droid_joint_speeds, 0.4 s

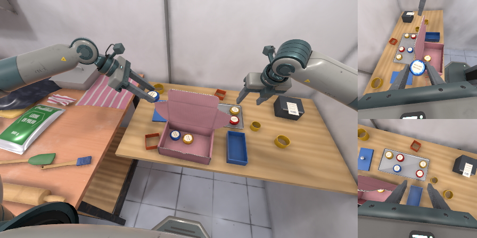R joints 75 42 -71 116 -116 93 63, 631 -189 253, 36 4 -93, 10 -100 -1, 70. L joints 74 63 -74 115 -78 56 -29, 579 208 276, 20 -64 -75, -96 -28 -2, 55. Torso joints 846. Base. Head 10 51. Camera 130 15 705, 62 11 -78, 17 -98 0

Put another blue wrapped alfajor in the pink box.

[-0.14, -0.17, -0.12, -0.61, -0.26, -0.38, -0.24, 0.45, -0.21, -0.24, -0.16, 0.47, -1.16, -0.13, 1.31, 0.59, -0.001, 0.000, 0.000, 0.000, 0.00, 0.00]
